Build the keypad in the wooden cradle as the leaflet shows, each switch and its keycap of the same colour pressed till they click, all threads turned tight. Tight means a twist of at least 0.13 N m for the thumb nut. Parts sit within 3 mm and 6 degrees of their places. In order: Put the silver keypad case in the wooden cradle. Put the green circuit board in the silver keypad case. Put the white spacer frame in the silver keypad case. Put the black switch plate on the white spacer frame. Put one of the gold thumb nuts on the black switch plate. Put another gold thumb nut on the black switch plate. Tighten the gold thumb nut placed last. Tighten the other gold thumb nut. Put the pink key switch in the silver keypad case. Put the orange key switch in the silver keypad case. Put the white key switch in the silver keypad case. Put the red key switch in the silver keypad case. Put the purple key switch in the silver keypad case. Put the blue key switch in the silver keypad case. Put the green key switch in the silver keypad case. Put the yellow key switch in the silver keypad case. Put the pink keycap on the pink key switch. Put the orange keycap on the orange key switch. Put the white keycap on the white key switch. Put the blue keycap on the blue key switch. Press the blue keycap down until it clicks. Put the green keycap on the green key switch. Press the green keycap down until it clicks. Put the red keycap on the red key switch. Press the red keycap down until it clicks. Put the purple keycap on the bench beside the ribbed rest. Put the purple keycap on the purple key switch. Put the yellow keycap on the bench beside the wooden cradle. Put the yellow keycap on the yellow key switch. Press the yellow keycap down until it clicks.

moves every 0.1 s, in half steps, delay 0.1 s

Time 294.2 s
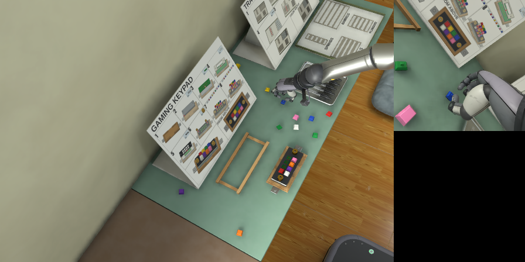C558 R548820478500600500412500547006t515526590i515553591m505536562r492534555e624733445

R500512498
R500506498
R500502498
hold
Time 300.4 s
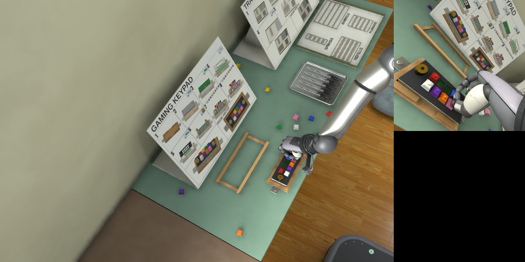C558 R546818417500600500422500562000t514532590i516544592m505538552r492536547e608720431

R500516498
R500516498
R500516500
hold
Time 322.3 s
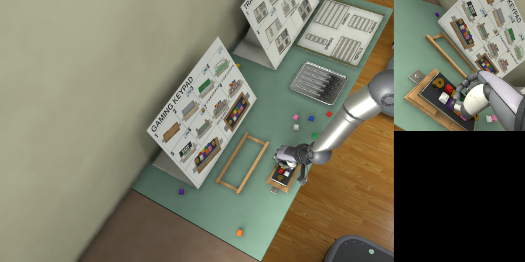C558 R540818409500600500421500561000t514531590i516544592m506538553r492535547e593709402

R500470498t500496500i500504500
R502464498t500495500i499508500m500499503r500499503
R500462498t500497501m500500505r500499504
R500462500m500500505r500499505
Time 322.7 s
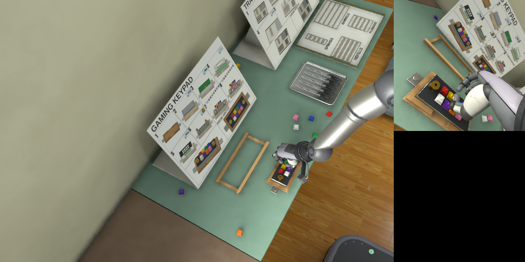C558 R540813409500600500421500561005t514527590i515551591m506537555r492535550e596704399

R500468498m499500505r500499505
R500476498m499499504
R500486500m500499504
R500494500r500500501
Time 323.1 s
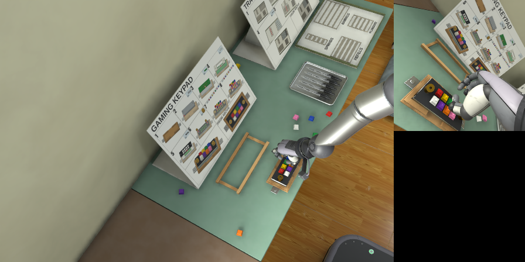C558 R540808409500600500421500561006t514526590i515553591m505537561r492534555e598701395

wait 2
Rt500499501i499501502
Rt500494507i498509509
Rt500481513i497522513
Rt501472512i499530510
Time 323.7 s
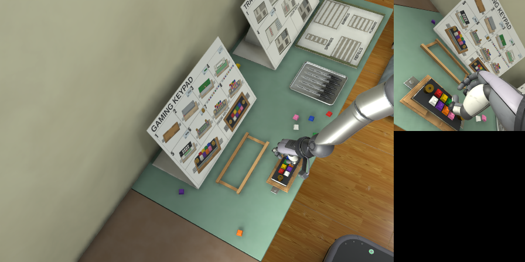C558 R540808409500600500421500561012t514523595i513559598m506537562r492534555e598701395

Rt499472506i500525503
Rt498480500i501514498
hold
hold
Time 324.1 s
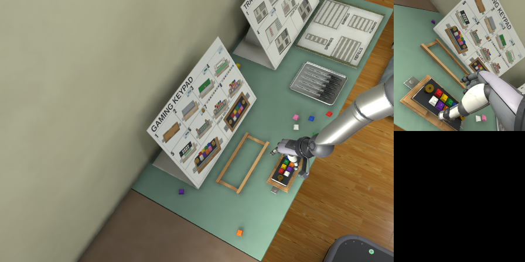C558 R540808409500600500421500561057t513492604i513587604m506537562r492534555e598701395

hold
hold
R506498513t500513501i500492500
R511498530t500517501i500488500
R520498558500498500500t500515501i500489500
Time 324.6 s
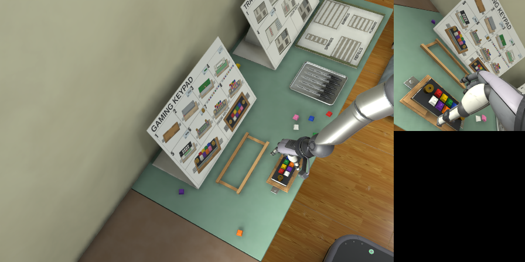C558 R541808410500600500421500561056t513492604i513584605m506537562r492534555e599701395

R527500582t500512500i500489500
R533500601500496500500t500513500i500487500
R536500610500496500500t500513500i500488500
R538500612502496500500t500510500i500489500
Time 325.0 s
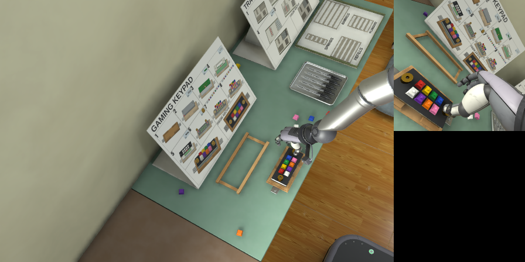C558 R545808423500600500420500560028t513511605i513568606m506537562r492534555e603701406

R539500614502496500500t500507500i500495500
R539498614502496500500t500502500i500496500
R538500612500496500500i500497500
R533510601500496500500t500505499i500492499m500500499r500500499
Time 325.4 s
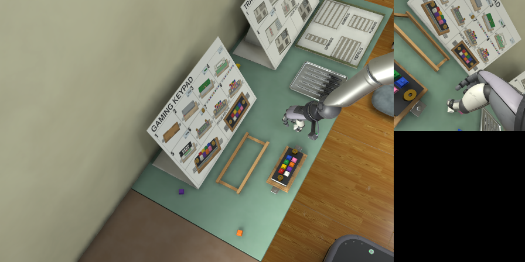C558 R551808443500600500418500558014t513521605i513558606m506537562r492534555e612703419

R530524586500496500500t500501500i500499500m499500500r500500501
R522538561
R512544537m500500501r500500501
R506540515
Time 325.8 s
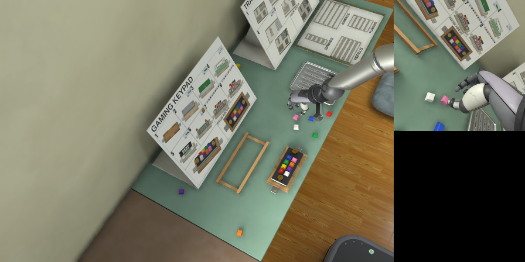C558 R557813460500600499417500556011t513522605i513555605m505537562r492534556e619711431

R502528502
R500516498
hold
hold
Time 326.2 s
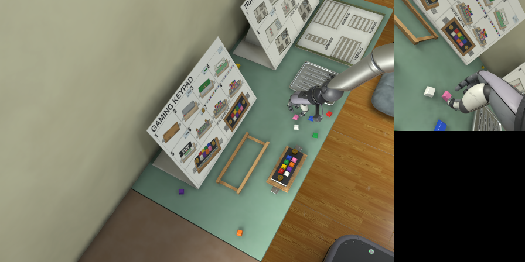C558 R558818462500600500417500556012t513522605i513556606m505537563r492534556e619714433

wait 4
R501504496500498500500
R501510496
R501516496
R501518496500498500500
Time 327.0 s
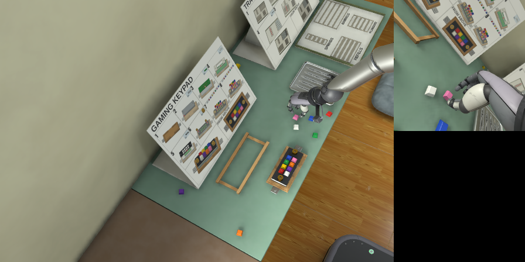C558 R558819461500600500417500555012t513522605i513556606m505537563r492534556e619716435

R501514496
R500508498e507512509
Re505508507
R500500498
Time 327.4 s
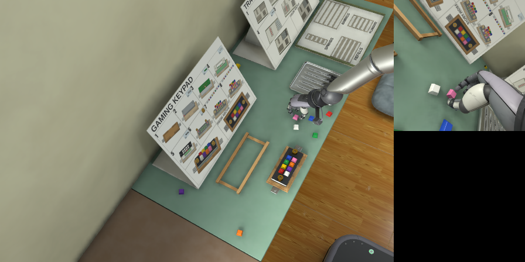C558 R558822461500600500416500555012t513522605i513556606m505537563r492534556e620718436

hold
hold
Rt500505500i500495500
Rt500506500
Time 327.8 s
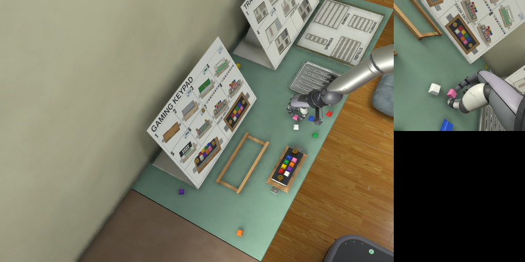C558 R558822461500600500416500555012t513522605i513556606m505537563r492534556e620718436

Rt500506500i500494500
Rt500505500i501494500
Rt500502499i500497499
Rt500506498i501494498m500500498r500500499
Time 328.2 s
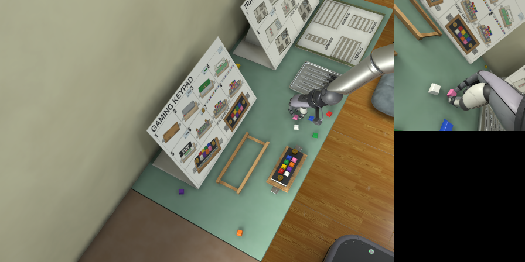C558 R558822461500600500416500555004t513527605i513551606m505537563r492534556e620718436

Rt501509497i502491497m500500497r500500497
hold
Rt501510497i501491497m500500497
Rm500500497r500500498
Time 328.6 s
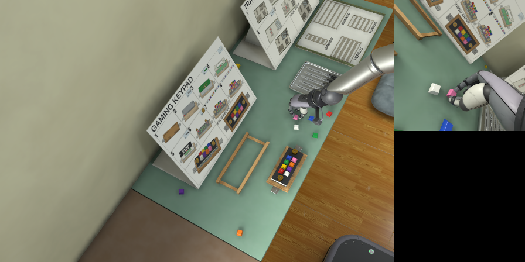C558 R558822461500600500416500555003t513528604i514550606m505537560r492534553e620718436

Rr500500498
Rm500500497r500500498
R500496498
R500480498m500500497r500500498
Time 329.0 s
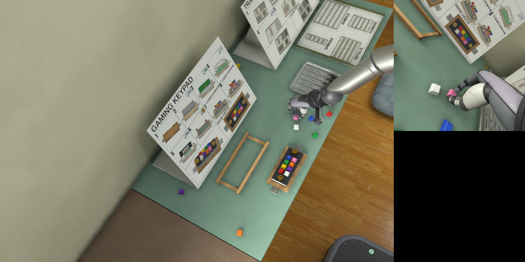C558 R558822461500600500416500555003t513528604i513550605m505537557r492534551e620718436

R499460494
R496434477
R492418452m500501498r500501498
R486432416502498500500
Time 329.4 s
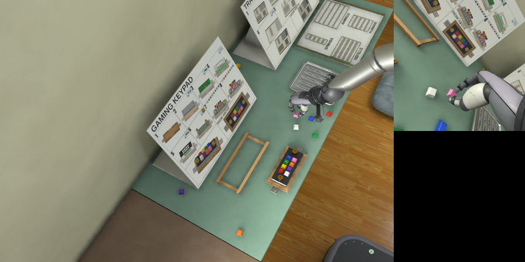C558 R557812458500600500416500554003t513528604i513550605m506537554r492534549e620710430

R482460389
R479484373500498498500
R478494368r500501499e466476448
R480498371e466482452
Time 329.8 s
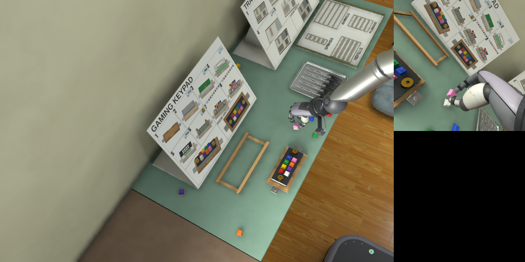C558 R554807438500600500416500554003t513528604i513550605m506538553r492535548e615702419

R480502379500498500500e465488455
R483508398
R488514419
R491518446
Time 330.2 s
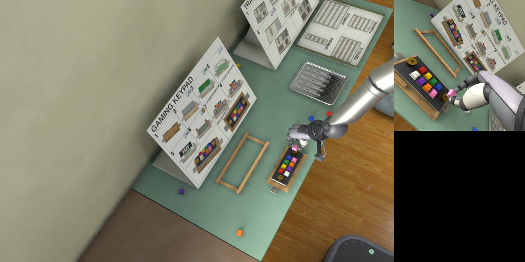C558 R551808420500600501415500553003t513528604i513550605m506538553r492536547e611701413

R495520471
R498514487
hold
hold
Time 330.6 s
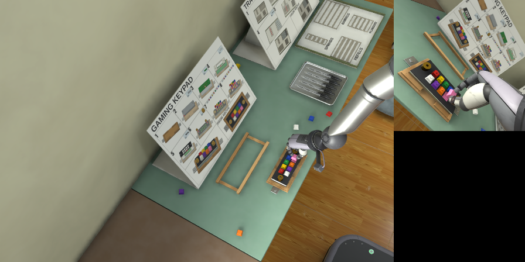C558 R550811415500600500415500553003t513528604i513550605m506538553r492536547e606703412

R500500498
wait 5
R500502498500502500500
R500504498500504500500
R501506496
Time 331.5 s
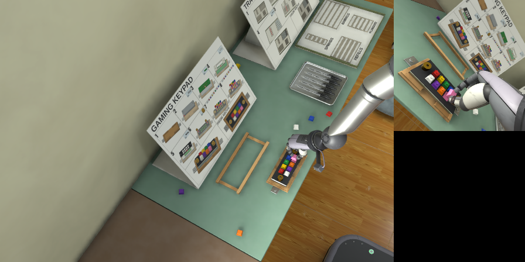C558 R550811415500600500415500553003t513528604i513550605m506538553r492536547e606703413

R500506498
R500506498
R500506498
hold
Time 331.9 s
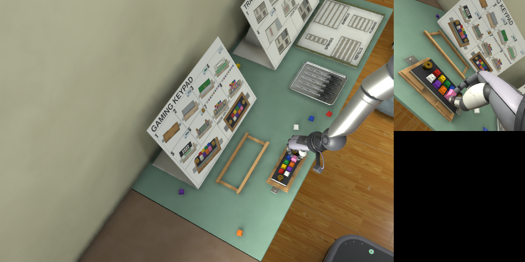C558 R550813415500600500416500554003t513528604i513550605m506538553r492536547e605704413

hold
hold
hold
R500502498
